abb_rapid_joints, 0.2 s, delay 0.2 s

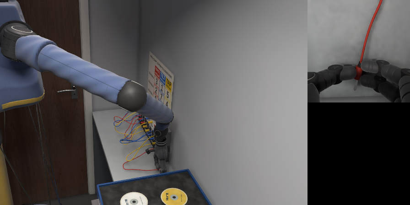R joints 75 56 -113 91 -53 -13 51, 695 -483 15, 5 -3 -100, 29 96 -1, 6, tips 0 -16 158, 15 13 159, -15 13 160. Torso joints 945. Base. Camera -64 -1661 1144, 45 77 -45, 88 -48 6
MoveAbsJ [74.6,56.1,-112.6,91.3,-52.8,-12.7,50.5], vmax, fine, tool0;
g_MoveTo 6.1;
Set_thumb [0.0,-15.8,158.4];
Set_index [15.2,12.8,158.8];
Set_middle [-15.2,12.8,160.3];
Set_torso [945.2];
Set_base [0.0,0.0,0.0];

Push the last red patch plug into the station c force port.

MoveAbsJ [80.8,59.2,-111.6,98.5,-60.1,-11.7,54.6], vmax, fine, tool0;
g_MoveTo 0.0;
Set_thumb [0.0,-8.2,154.0];
Set_index [15.2,9.1,157.4];
Set_middle [-15.2,4.2,156.0];
